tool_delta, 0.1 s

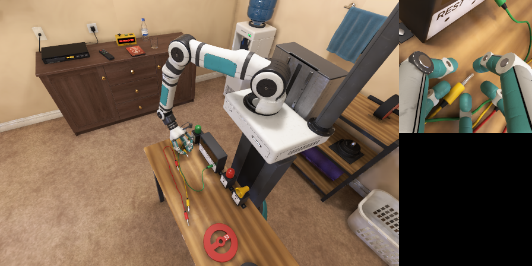R -18 893 684, 53 68 -51, -81 22 -54, 44, tips 0 -30 147, 28 -9 147, 18 24 147, -18 25 147, -28 -10 146. Base. Camera 931, 5 73 68, 100 -6 0

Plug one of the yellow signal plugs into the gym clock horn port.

R500500499499501501499t500501500i500500500m499500500r501499500l501499500 B500500500
